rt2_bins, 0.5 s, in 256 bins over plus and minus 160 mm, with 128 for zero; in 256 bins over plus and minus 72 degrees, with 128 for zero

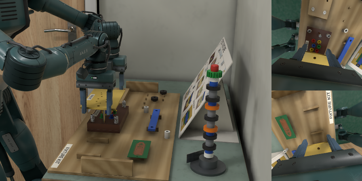R 397 -90 119, 0 -4 -100, -100 1 0, 66. L 399 114 120, 0 4 -100, 100 -1 0, 66. Base. Camera 669 -1205 557, -13 94 -31, 99 14 1

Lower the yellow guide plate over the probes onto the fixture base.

0 128 169 127 128 128 128 103 128 169 128 128 129 128 103 128 128 128
